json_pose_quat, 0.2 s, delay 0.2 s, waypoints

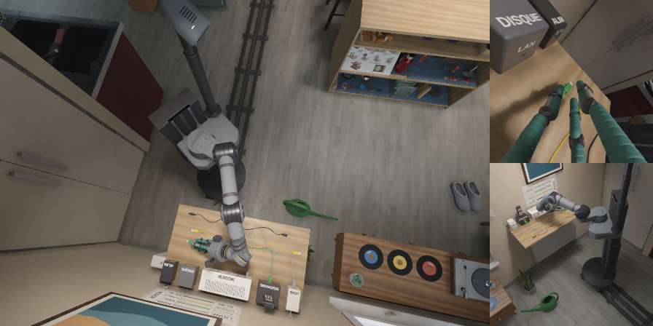R 405 -362 48, -67 -55 -50, -39 -31 87, 30. Base. Camera 567 -62 1368, -23 13 -96, 66 75 -6
{"arm": {"position": [0.405, -0.362, 0.048], "rotation": [0.453, 0.781, -0.375, -0.210], "gripper": 0.030}, "base": [0.000, 0.000, 0.000]}

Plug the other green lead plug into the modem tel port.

{"arm": {"position": [0.390, -0.375, 0.043], "rotation": [0.439, 0.763, -0.412, -0.235]}, "base": [0.000, 0.000, -0.001]}
